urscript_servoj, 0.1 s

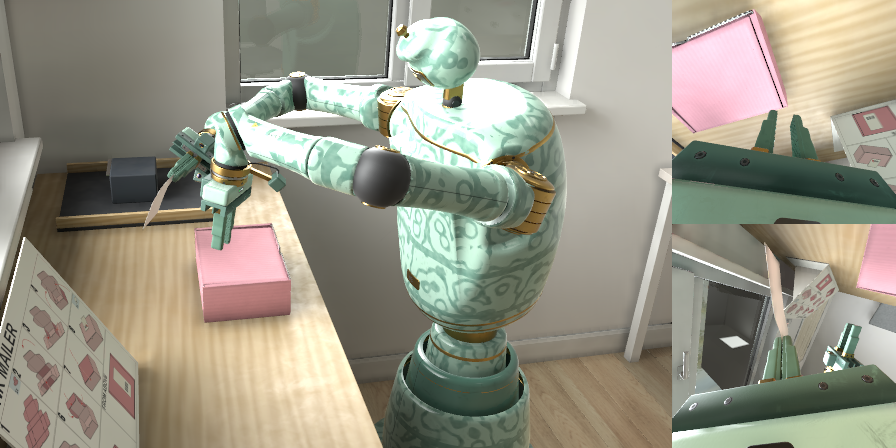R joints 95 66 -90 108 -17 7 67, 618 -190 213, 66 74 -10, -67 53 -52, 0. L joints 122 15 -101 78 135 -100 54, 582 47 177, 14 -3 -99, 62 78 6, 20. Torso joints 241. Base. Camera 852 1277 839, -33 -83 -45, -93 35 4
servoj([1.6632, 1.1524, -1.5627, 1.8834, -0.2934, 0.1291, 1.1656]) # right
rq_move(255) # right
servoj([2.1288, 0.2567, -1.7556, 1.3554, 2.3501, -1.7530, 0.9379]) # left
rq_move(208) # left
set_torso([0.241])
set_base([0.000, 0.000, 0.0000])

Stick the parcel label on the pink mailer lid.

servoj([1.6101, 1.1540, -1.4986, 1.8810, -0.3308, 0.3398, 1.0670]) # right
servoj([2.1309, 0.2357, -1.7813, 1.3445, 2.3293, -1.7039, 1.0578]) # left
set_base([0.000, 0.000, -0.0003])
